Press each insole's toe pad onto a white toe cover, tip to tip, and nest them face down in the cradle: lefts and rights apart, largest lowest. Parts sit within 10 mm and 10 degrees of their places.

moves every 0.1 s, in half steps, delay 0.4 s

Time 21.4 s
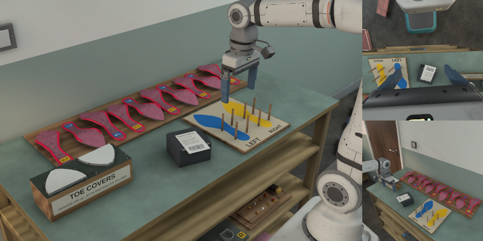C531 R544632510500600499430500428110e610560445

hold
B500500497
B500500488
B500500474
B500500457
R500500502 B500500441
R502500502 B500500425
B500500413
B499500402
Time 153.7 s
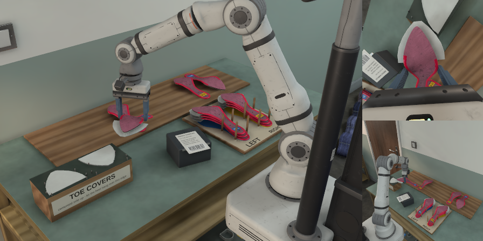C531 R470669543500600498406501535076e549571513

R605498576504586489500
R605498576504586489500
R605500574502586489500
R605500574500586488500
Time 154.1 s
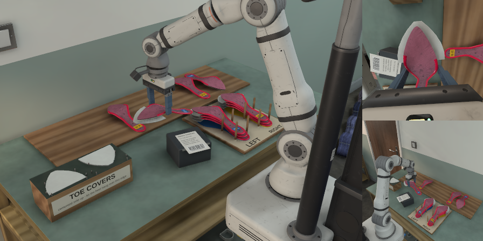C531 R489670557504600501437502577076e557568515

R605500573498586488500
R602502571498584488500
R590510563496574491500
R574518552496562493500
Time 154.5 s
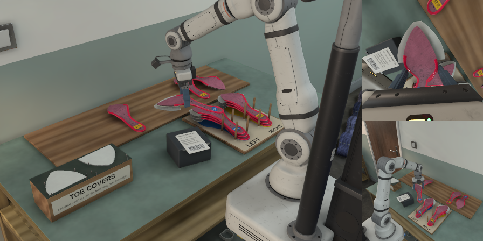C531 R513669574512599496500504600076e566566520

R551524539497542495500
R531520524499526496500
R515512511500512498500
hold
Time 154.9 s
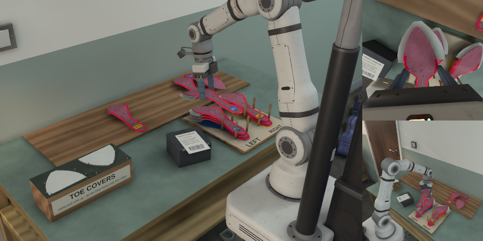C531 R530671585514598487547505588076e569567525

hold
hold
R498528498502500500500
R497556496
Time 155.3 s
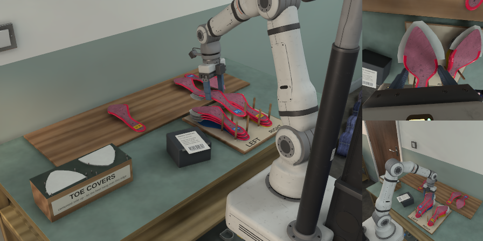C531 R536674590513598484561504579076e570569531

R497574496
R500566500
R502544500
R500520500502500500513
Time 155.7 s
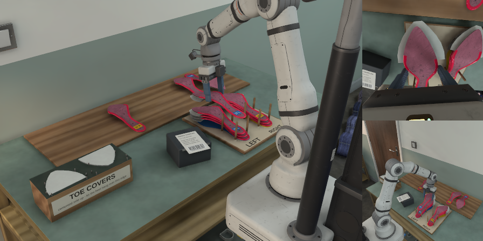C531 R536680589514598485561504579076e568570533

R500506500
hold
hold
hold
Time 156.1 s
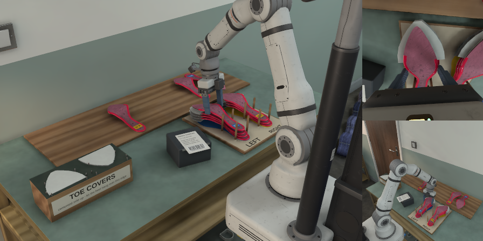C531 R536689589514598485561503579076e565572537

hold
hold
hold
hold
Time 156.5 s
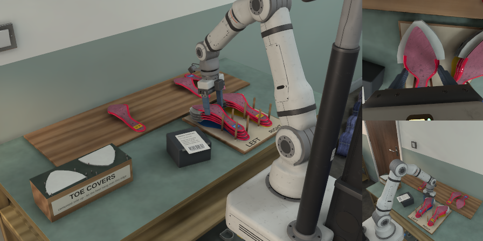C531 R536690589514598486561503579076e565572537

hold
R500484500500498500500
R496468501500496500500
R484460501500486502500
